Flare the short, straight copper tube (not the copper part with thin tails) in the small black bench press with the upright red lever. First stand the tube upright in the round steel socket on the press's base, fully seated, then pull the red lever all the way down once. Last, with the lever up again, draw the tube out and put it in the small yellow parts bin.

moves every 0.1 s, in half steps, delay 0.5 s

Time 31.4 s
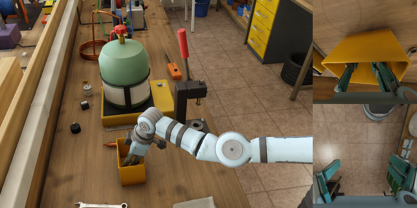C540 R702665480500600500401500487120e709626424 L473684394466593515496514401031e545629356

L501424498
L501410498
L501398498
L502394501500500500518
L502396501
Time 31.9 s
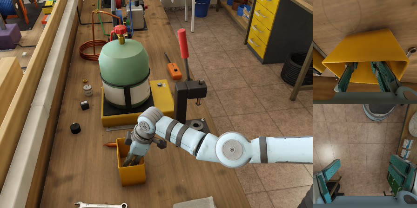C540 R702665480500600500401500487120e709626424 L473682394466593515496514401031e545628355

L500402500500500500540
L500422500500500500532
L502440501
L502468501498500499500
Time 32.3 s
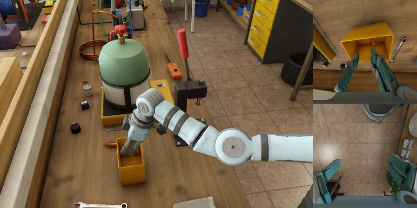C540 R702665480500600500401500487120e709626424 L473664394466593515496514401031e543622354

L500488500
hold
hold
hold
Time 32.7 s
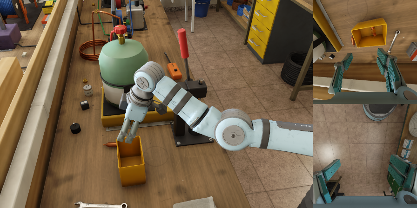C540 R702665480500600500401500487120e709626424 L473644393466593515496514401072e543613360

hold
hold
hold
hold
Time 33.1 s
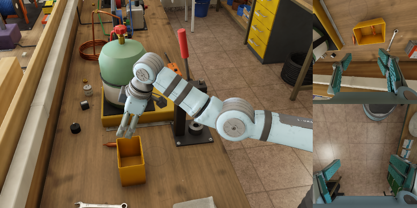C540 R702665480500600500401500487120e709626424 L474640394467593514496514401072e544609362

hold
hold
hold
hold
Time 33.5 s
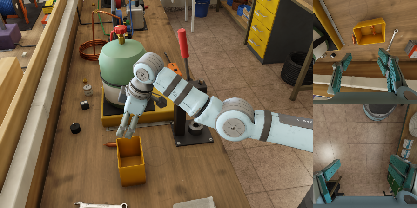C540 R702665480500600500401500487120e709626424 L474640394467593514496514401072e544609362

hold
hold
hold
hold
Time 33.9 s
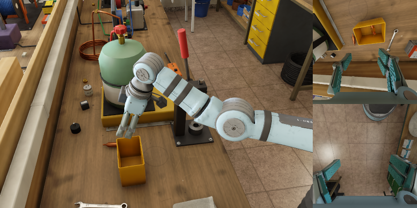C540 R702665480500600500401500487120e709626424 L474640394466593514496514401072e544609362

done
